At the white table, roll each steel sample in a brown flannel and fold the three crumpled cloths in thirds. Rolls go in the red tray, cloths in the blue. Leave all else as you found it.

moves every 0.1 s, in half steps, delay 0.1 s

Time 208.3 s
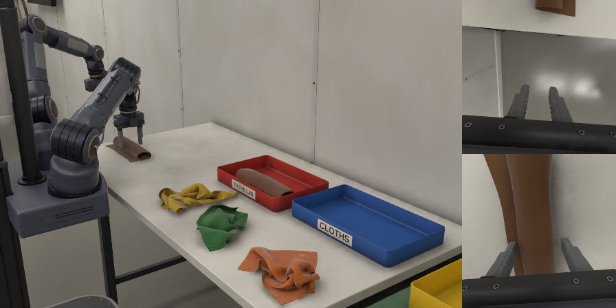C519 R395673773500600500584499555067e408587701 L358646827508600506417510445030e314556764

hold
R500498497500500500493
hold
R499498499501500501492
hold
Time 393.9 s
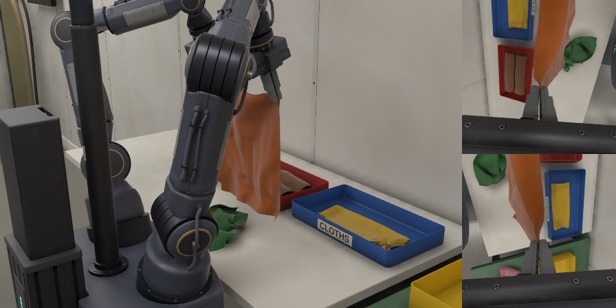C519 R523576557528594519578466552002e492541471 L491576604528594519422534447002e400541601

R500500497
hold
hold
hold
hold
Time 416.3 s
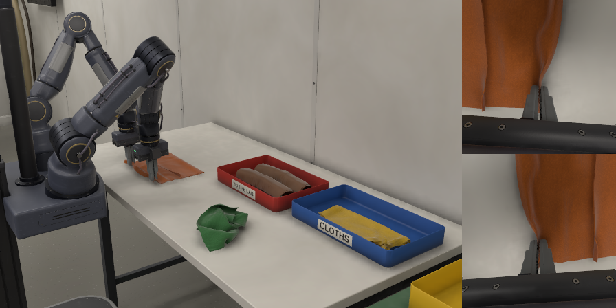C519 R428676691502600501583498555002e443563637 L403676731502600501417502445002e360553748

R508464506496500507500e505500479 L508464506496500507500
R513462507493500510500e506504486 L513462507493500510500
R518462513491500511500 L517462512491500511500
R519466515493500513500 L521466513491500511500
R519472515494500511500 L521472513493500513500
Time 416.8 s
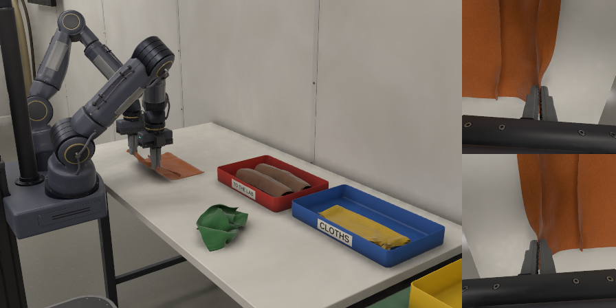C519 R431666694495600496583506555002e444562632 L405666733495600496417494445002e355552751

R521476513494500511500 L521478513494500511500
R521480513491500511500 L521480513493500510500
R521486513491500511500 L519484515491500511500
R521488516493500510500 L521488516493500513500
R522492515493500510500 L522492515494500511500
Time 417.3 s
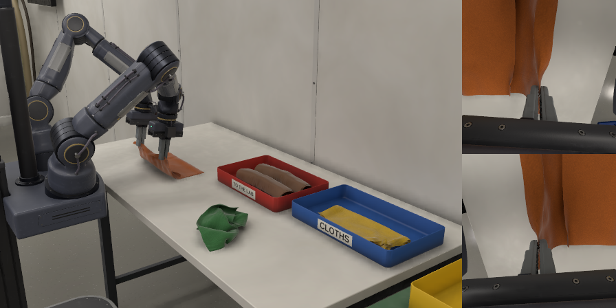C519 R437660697484598490582519554002e447566634 L411660736485598489418481446002e359556754

R522494515493500513500 L522494515494500511500
R524498516491500514500 L524498516493500513500
R525502518491500514500 L527502516491500514500
R525502518491500511500 L527502516490500513500
R525502515491500511500 L524502516491500511500
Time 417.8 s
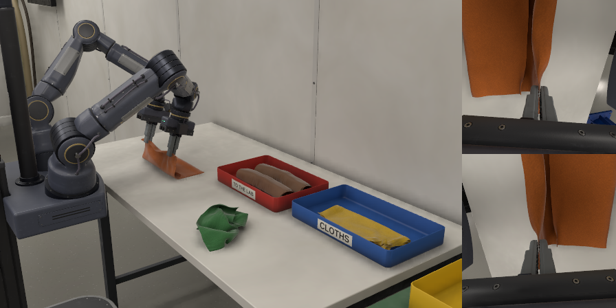C519 R444659702473595482579532552002e451574640 L418659741473595483421468448002e367563757

R524504516491500511500 L522502515493500513500
R524508516493500513500 L524508516493500513500
R524510516494500511500 L525512518493500513500
R525514515493500510500 L524514516494500511500
R524518516491500511500 L522518515493500510500
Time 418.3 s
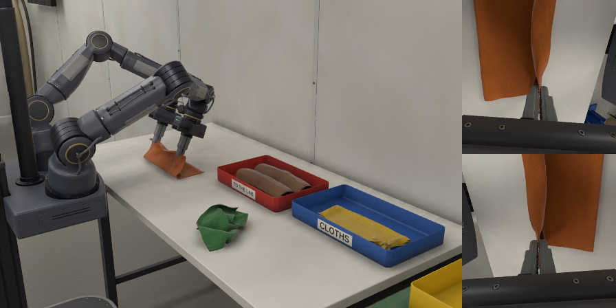C519 R450661706463590476575544550002e454583649 L425661746463590476425455451002e377573759

R521520513491500511500 L521520513493500510500
R518520513493500510500 L519522515493500510500
R517522512494500508500 L517522512494500508500
R515522510496500507500 L514522509496500507500
R513524507497500506500 L513522507496500507500
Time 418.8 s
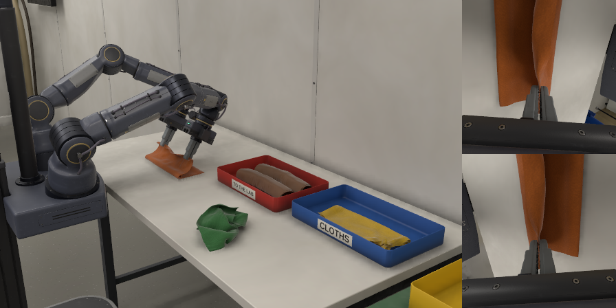C519 R456666710455584470570555546002e456594658 L431667749455584470430446454002e386585760

R511524506497500506500 L513524507497500506500
R510524504497500506500 L510526507497500506500
R508524506496500504500 L506524506497500506500
R503516503 L503514503
L500504500
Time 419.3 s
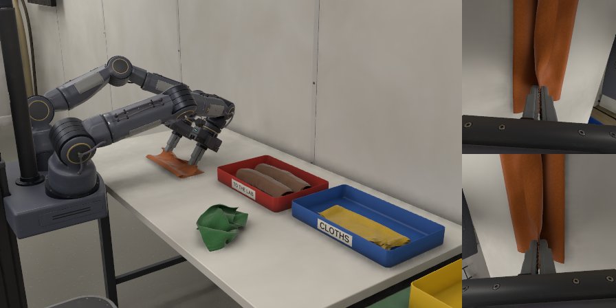C519 R460673712450580467567560544002e455603664 L434673751450580467433440456002e391595759

L499498499500500500500
R499498499
L499500499
hold
hold
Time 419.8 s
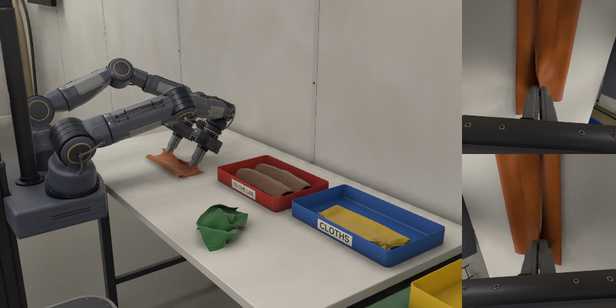C519 R460674713450580467567560544002e455604665 L434674752450580467433440456002e392597758

R499496499501500501517 L499496499500500500517
hold
R499496499500500500500 L499496499
R499498499500500497500 L499498499501500499500
R506500503507500487500 L504500504507500487500
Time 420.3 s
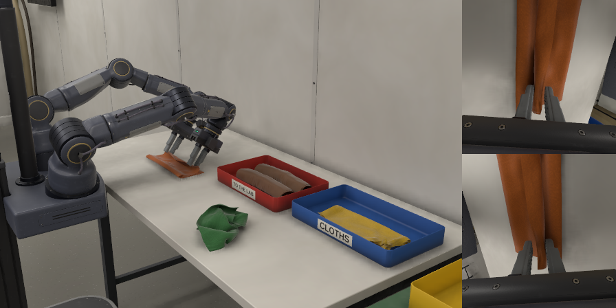C519 R460674713450580467567560544019e455604665 L434674752450580467434440456019e392597758

R513502507515500478500 L511502509515500478500
R520502512519500474500e505468473 L519502515519500471500
R524504516519500471500e503472475 L525502515519500471500
R528504518519500471500 L528502518519500471500
R525502518519500471500 L524502516519500471500
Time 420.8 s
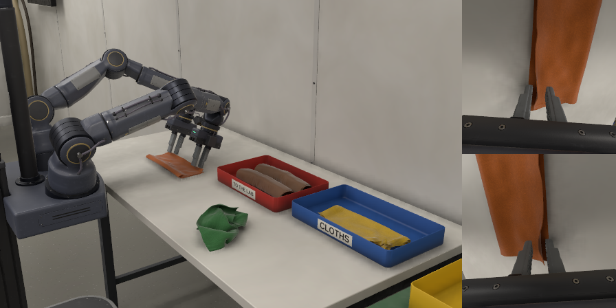C519 R465675716468592479577539551019e456597660 L439675755468592479423461449019e388588759

R522502515519500471500 L522502515519500471500
R522498515520500472500 L522500515519500471500
R518494510516500479500 L518494510515500478500
R514486509510500485500 L514486509510500485500
R510480507507500487500 L510478507509500489500
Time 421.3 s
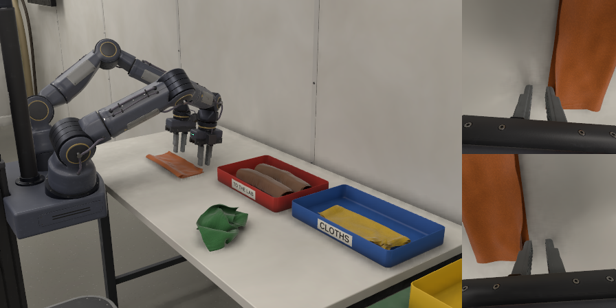C519 R470675720489599493583513555019e455588654 L445674759490599493417488445019e382579759

R507472504507502487521 L506474506507498490521
R501470499506512492500 L499470501506488492500
R497468494503522494500 L493468501503478494500
R495466489502528496500 L487464501504472496500
R493466487502528496500 L484466501503470497500
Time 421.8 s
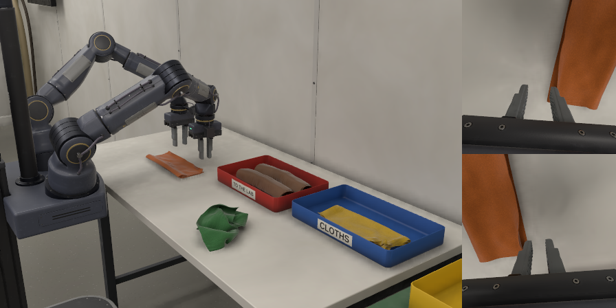C519 R472667720497600499589503546023e453581651 L445667760497600498423497436040e378572757

R493472484502528496500 L483472500503472497500
R492478486502530496500 L483480500503470497500
R489488486501532499500 L483488497501468499500
R488496487500536500500 L483496494501464499500
R490498487500538500500e497494494 L485498495500464500500
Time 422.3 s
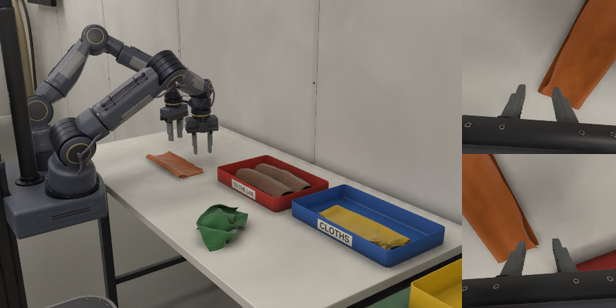C519 R470662716500600500598500520040e450574647 L441662760500600500444500417040e373565754

R489498488500538500500 L485498495500462500500
R489498488500538500500 L483498494500462500500
R486498488500536500500 L483498494500462500500
R488498487500536500500 L483498494500462500500
R488500487500538500500 L482500493500462500500
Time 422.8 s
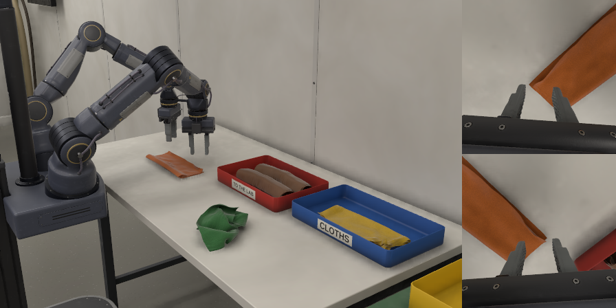C519 R467662713500600500599500485040e448571645 L437662759500600500476500403040e371562751

R486498488500540500500 L483500491500462500500e494492497
R485498487500538500500 L483498491500462500500
R485498487500538500500 L482498493500462500500
R485500487500538500500 L480498491500464500500
R485500487500538500500 L482498490500462500500
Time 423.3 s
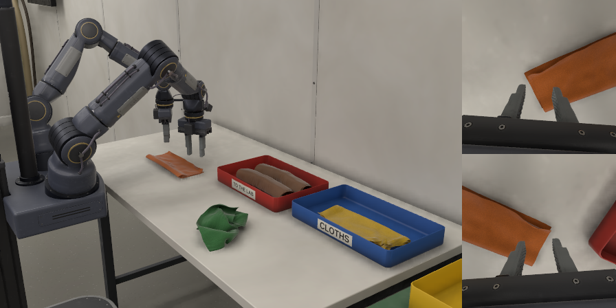C519 R464662710500600500588500452040e445566644 L433662757500600500510500401040e369559749

R483498485500536500500 L482498490500462500500
R482498487500538500500 L482500490500462500500
R482498487500538500500 L482500490500462500500
R482498487500538500500 L482498490500462500500
R482498487500536500500e492492494 L480498488500464500500
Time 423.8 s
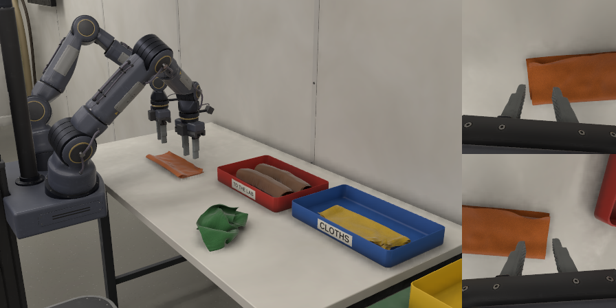C519 R460662707500600500566500425040e441562643 L429662754500600500544500410040e368555746

R487500493500524500500 L486498491500478500500
L494498497500492500500
R499498499
hold
hold
hold
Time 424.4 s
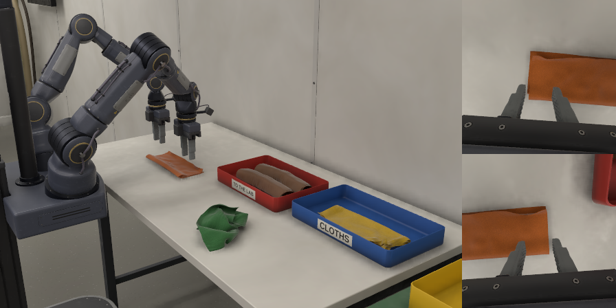C519 R458662706500600500555500417040e440561643 L427662753500600500555500417040e366554744

R499520499501500501500 L499522501499500499500
R500542500504500502500 L497542503497500497500
R501552499504500502500 L497550503496500498500
R500544497504500502500 L497544503494500497500
R499534499506500503500 L499536501496500496500
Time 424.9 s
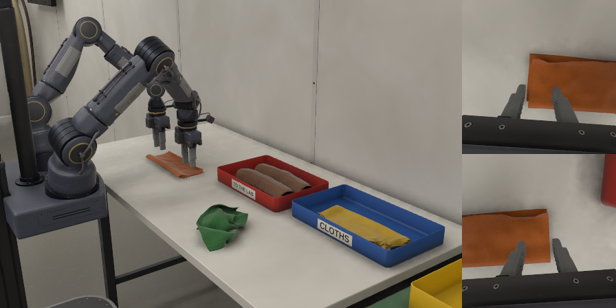C519 R458670706499600502555502417040e442564644 L427670754501600498555498417040e369557746

R499528499 L499530501497500497500
R499524499503500503500 L499524499
R497520500 L499518499499500499500
R497514500 L499512499
R500508500 L499508499
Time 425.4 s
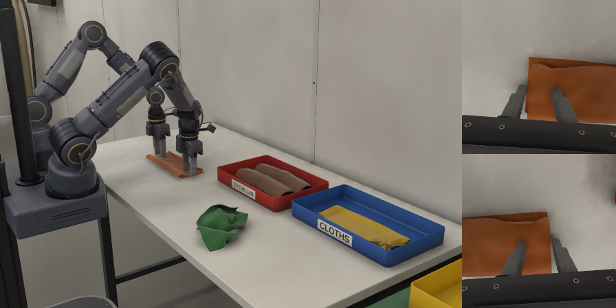C519 R458677706496600504555506417040e445568645 L427677754503600495555495417040e372561749

R500504500 L499504499
hold
hold
R499500499500500500497 L497502500500500500497
hold
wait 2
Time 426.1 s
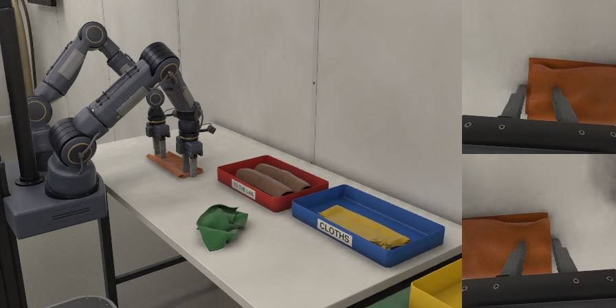C519 R458678706497600504555506417040e445568646 L426678754503600495555495417039e373561749

L500500500500500500497
R499500499500500500497
hold
L497500500
R499500499499500499497 L497500500501500501496
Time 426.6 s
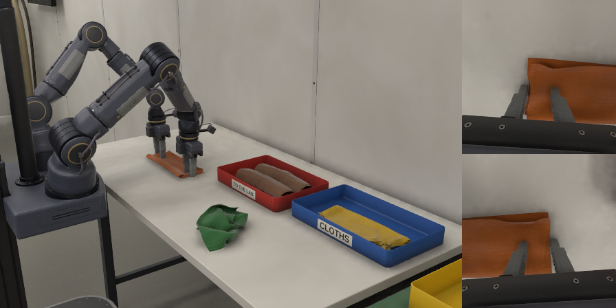C519 R458678706496600505555506417035e446568646 L427678754503600495555494417035e373561749

L499500499500500500500
R497500500500500500497 L500502497500500500497
R497500503 L502500496
R496502504503500500497 L500500494500500500497
R496500504 L500502494499500499500
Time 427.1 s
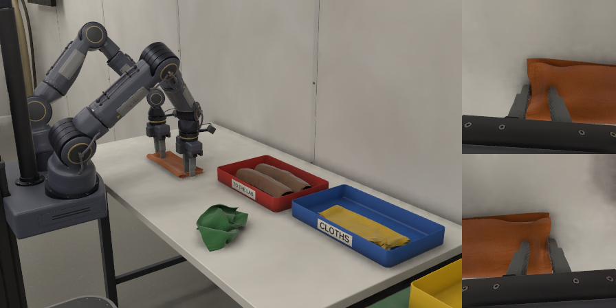C519 R458678706497600505555506417027e445568646 L427678754503600495555494417026e373561749

R496500504501500501497 L502500493499500499497
R494502506501500501500 L503500494499500499500
R496502504501500501497 L503502494499500499497
R494500503504500502500 L502500493496500498500
R496500504504500502497 L500500494496500498497
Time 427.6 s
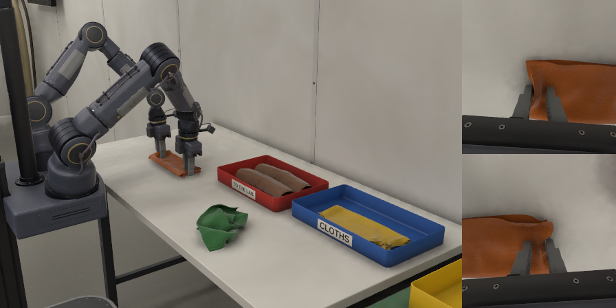C519 R457678707496600507555508417022e446568646 L428678752504600493555492417020e373561750

R494500506503500503500 L502502496497500497500
R493500507504500504497 L503500494496500496497
R494502506506500503500 L503500492494500497500
R496502504504500502497 L502500493496500498497
hold
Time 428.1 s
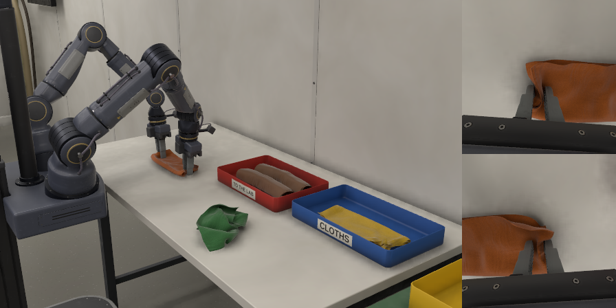C519 R457678709493599510555512417014e447569644 L429678751507599489555487417012e372562751

R494502503500500500497 L500502497500500500497
hold
R497502500500500500497 L499500499500500500497
hold
R499502499500500500497
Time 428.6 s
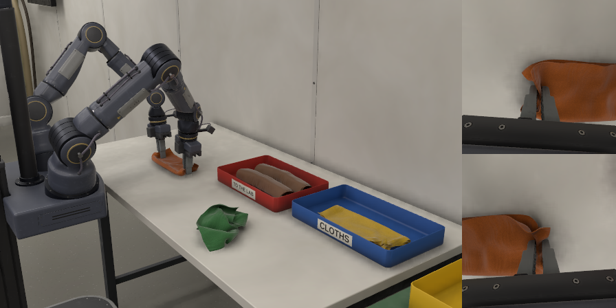C519 R456678709493599511555513417009e447569645 L429678751507599489555487417006e372562751

hold
L499502499500500500497
hold
R499500499496500498497 L497498500504500502500
R497496500493500496500 L497494500507500504500
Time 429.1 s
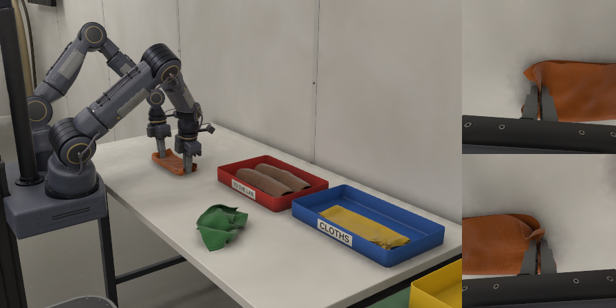C519 R456678709493599511555513417003e447569645 L429678751507599489555487417003e372562752

R499490501490500493500 L497488500508500506500
R500482500490500493507 L500482500511500506507
R500474500490500493500 L499476499511500506500
R500472497490500493500 L500474497510500507500
R503468497493500496500 L503468497508500506500
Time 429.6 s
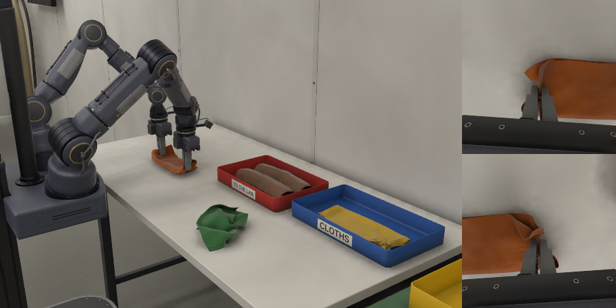C519 R456674710499600502555503417003e443567648 L429674751502600497555497417003e373559746

R509460497 L509460495
R517450495 L517450492
R524444491 L526444492
R530444491 L530444491
R533446491 L533448491
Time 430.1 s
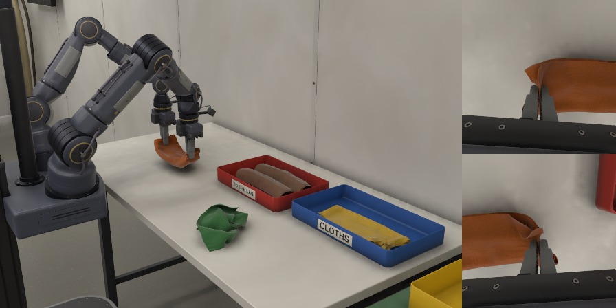C519 R461662708500600500555500417003e440562645 L433662749500600500555500417003e371556742

R536452491e505498482 L534452492
R537460490499500499500 L536458491
R540464490 L540464490
R543466490 L543466490
R545468490 L545470490
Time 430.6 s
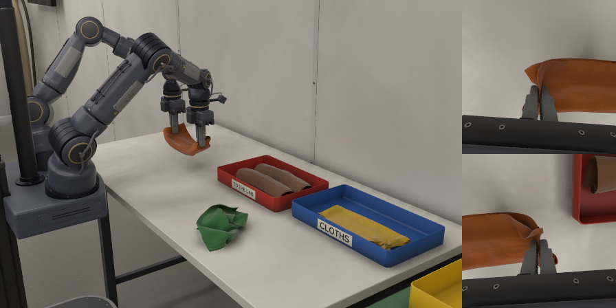C519 R471651706500600500555500417003e440561641 L443651747500600500555500417003e373556739

R550470488 L550470488
R553474488 L551474487
R554476487 L555476488
R558478486 L560478487
R563482487 L563482487
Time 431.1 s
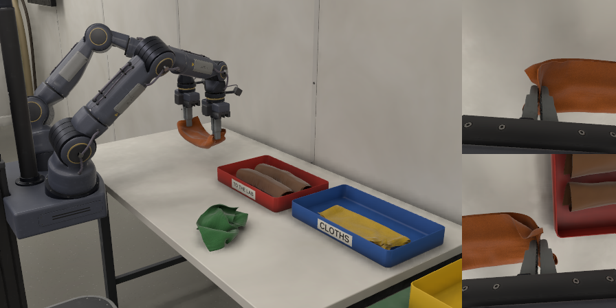C519 R485644703500600500555500417003e443563640 L458644744499600500555500417003e382561736

R547488491 L545488490
hold
L500498500
hold
hold
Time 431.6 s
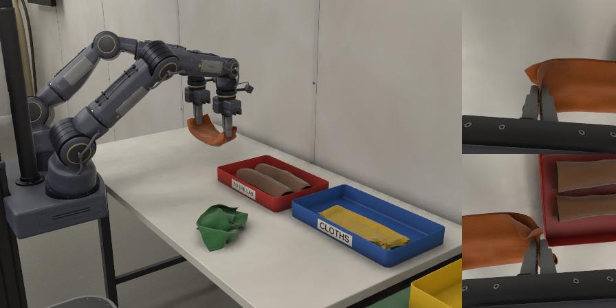C519 R493642702500600500555500417003e445566641 L465642743500600500555500417003e389568734

R499500499
hold
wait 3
B500496500
B500489500
B500481500
